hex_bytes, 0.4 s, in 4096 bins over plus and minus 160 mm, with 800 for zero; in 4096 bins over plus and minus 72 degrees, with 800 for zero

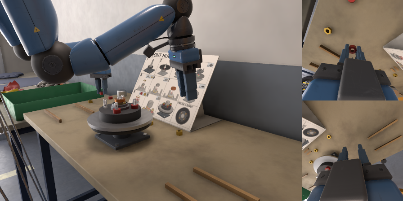R 98 155 631, 15 99 4, 27 0 -96, 34. L -255 267 1171, 0 100 1, 94 0 -34, 24. Base. Camera 341, -1 26 96, 100 2 0

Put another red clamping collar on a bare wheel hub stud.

800800800800800800A414C8AF36AE800800800FFF800800800
